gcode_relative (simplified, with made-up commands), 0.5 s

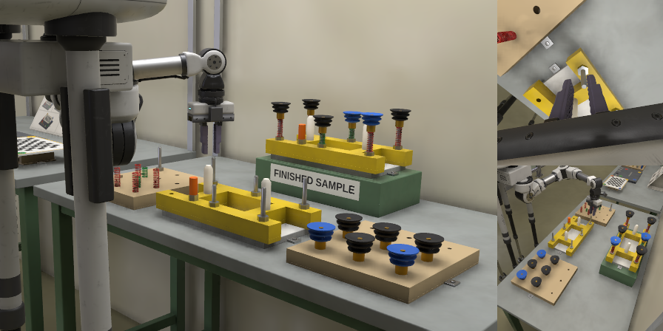R 684 184 115, 1 0 -100, 92 -39 0, 21. Base. Camera -397 -976 407, 71 67 -21, 69 -72 2

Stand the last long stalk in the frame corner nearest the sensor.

G91 G1 X24.2 Y109.1 Z4.7 A0.0 B0.0 C0.0 S26.1
